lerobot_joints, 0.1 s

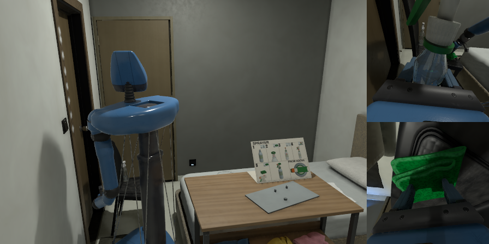R joints 53 10 46 17 -40 -46, 356 -511 465, 32 -11 -94, 32 95 0, 70. L joints -12 -16 73 105 -51 55, 358 -16 632, 47 -87 -18, -88 -47 0, 56. Torso joints 572. Base. Camera -1222 1196 1735, 55 -79 -27, -82 -57 -2
{"right_j1.pos": 53.0, "right_j2.pos": 9.8, "right_j3.pos": 45.8, "right_j4.pos": 17.2, "right_j5.pos": -40.3, "right_j6.pos": -45.6, "right_grip.pos": 75, "left_j1.pos": -12.3, "left_j2.pos": -16.3, "left_j3.pos": 72.8, "left_j4.pos": 105.4, "left_j5.pos": -50.9, "left_j6.pos": 54.5, "left_grip.pos": 60, "t1.pos": 572.3, "forward.pos": 0.0, "left.pos": 0.0, "turn_left.pos": 0.0}

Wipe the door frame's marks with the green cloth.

{"right_j1.pos": 52.9, "right_j2.pos": 11.1, "right_j3.pos": 42.7, "right_j4.pos": 17.8, "right_j5.pos": -38.6, "right_j6.pos": -46.4, "right_grip.pos": 74, "left_j1.pos": -12.4, "left_j2.pos": -16.2, "left_j3.pos": 72.9, "left_j4.pos": 105.4, "left_j5.pos": -50.7, "left_j6.pos": 54.6, "left_grip.pos": 49, "t1.pos": 572.3, "forward.pos": 0.1, "left.pos": 0.0, "turn_left.pos": 0.0}
